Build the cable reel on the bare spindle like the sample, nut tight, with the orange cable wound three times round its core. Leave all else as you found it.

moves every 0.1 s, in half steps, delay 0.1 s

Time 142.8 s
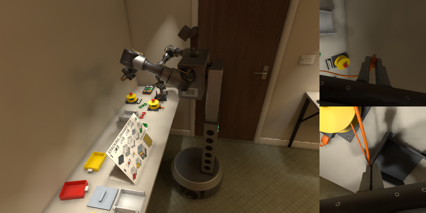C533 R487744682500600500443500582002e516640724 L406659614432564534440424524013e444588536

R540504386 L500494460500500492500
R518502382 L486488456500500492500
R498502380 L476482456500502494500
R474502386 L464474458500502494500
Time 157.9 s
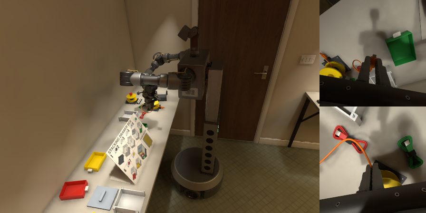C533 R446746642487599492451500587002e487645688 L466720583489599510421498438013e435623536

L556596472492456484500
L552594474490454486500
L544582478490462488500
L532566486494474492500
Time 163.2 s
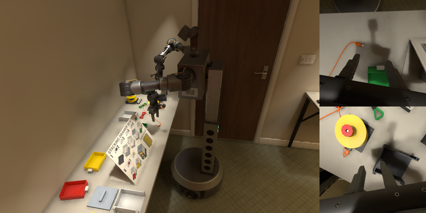C533 R479719680486599492451500587034e522623728 L473733565500600500452500412058e434637526

hold
L500500500
hold
hold
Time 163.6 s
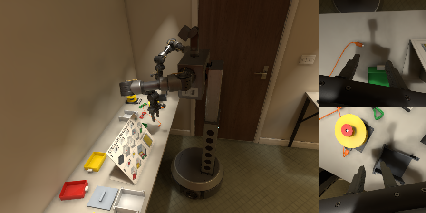C533 R479719680486599492451500587034e522623728 L473733565500600500452500412058e434637526

hold
hold
hold
L500498500
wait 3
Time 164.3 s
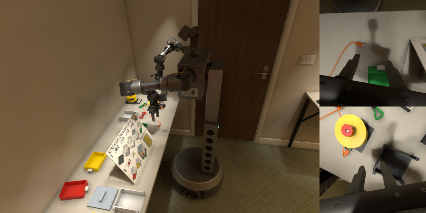C533 R479719680486599492451500587034e522623728 L473733565500600500452500412058e434637526

hold
hold
hold
hold
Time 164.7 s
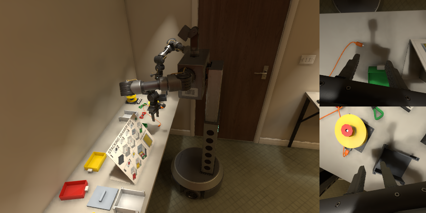C533 R479719680486599492451500587034e522623728 L473733565500600500452500412058e434637526

hold
hold
hold
hold
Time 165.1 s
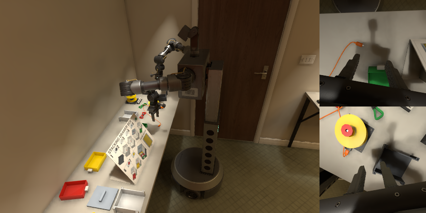C533 R479719680486599492451500587034e522623728 L473733565500600500452500412058e434637526

done
